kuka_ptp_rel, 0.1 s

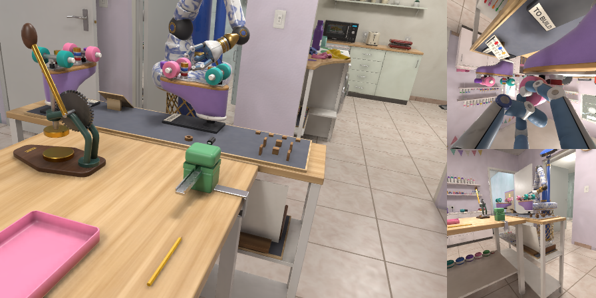R joints -63 25 3 129 -58 75 92, 354 154 997, 60 -65 -47, 80 46 39, 25, tips 0 29 102, 13 9 148, -15 8 148. Torso joints 542. Base. Camera 1672 651 1246, -90 -22 -39, -27 96 10

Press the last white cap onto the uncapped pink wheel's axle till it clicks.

GRIP(10.3)
